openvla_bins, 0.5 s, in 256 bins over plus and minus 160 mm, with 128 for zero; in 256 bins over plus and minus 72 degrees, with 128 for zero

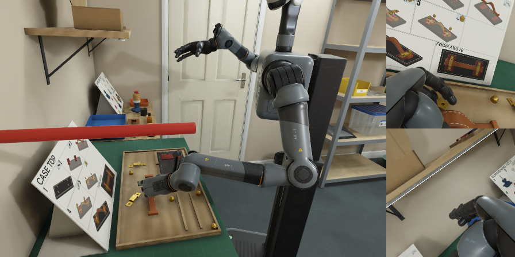R -29 -351 1131, -52 64 -56, -82 -20 53, 96, tips 17 -13 122, 29 106 124, 6 107 125, -18 107 121. L -162 212 925, -22 22 95, 93 -24 27, 25, tips 17 -18 123, 26 -75 125, 6 -44 75, -13 -40 66. Base. Camera 1440, 5 -92 -38

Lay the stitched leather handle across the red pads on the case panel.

128 128 128 128 128 128 255 128 128 128 128 128 128 128 128 128 128 128 128 128 133 129 128 128 128 66 128 128 128 128 128 128 128 128 128 128 128 128 128 128 128
